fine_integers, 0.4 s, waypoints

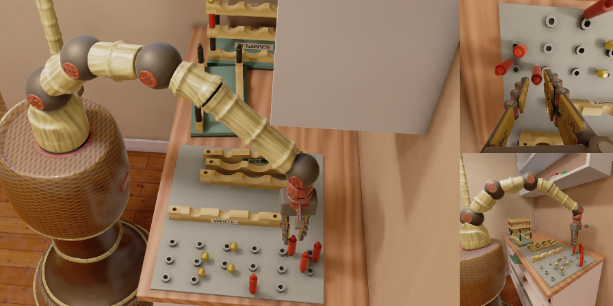R 760 -174 116, 0 0 -100, -98 -21 -1, 28. Base. Camera 780 -1079 1484, -14 64 -76, 98 21 -1
76014,-17384,11577,-24403,19688,-11,2756,0,0,0

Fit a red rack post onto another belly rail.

76010,-17397,11182,-24404,19692,-3,0,4,1,0
